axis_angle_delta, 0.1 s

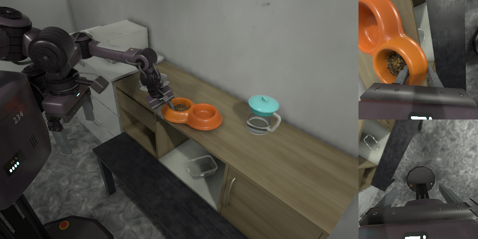R 307 21 1122, 0 0 -100, 0 -100 0, 110. L 414 510 822, 26 19 -95, -77 -55 -32, 48. Camera 621 -394 1537, -13 76 -63, 99 17 1

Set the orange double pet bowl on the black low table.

right position: 0.0 0.0 0.0; rotation: 0.72 -0.69 0.03 0.1
left position: -0.4 -1.1 0.1; rotation: 0.37 -0.38 -0.85 1.2; gripper: 3.8
